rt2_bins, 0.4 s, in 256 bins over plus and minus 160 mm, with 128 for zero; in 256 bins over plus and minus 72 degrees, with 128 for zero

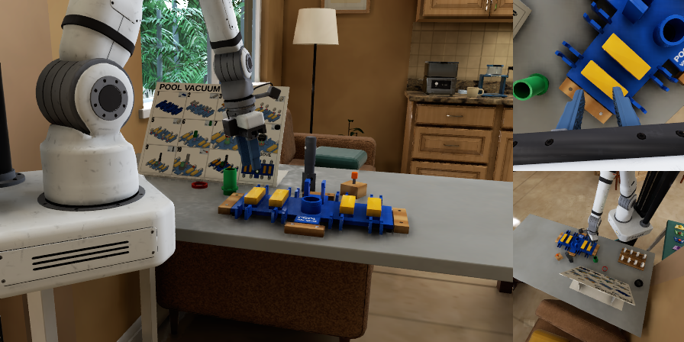R 435 149 931, 22 0 -98, 3 -100 0, 36. Base. Camera -60 -752 1169, 48 84 -24, 87 -49 2

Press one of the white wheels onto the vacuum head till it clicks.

0 73 180 125 127 135 154 171 128 128 128
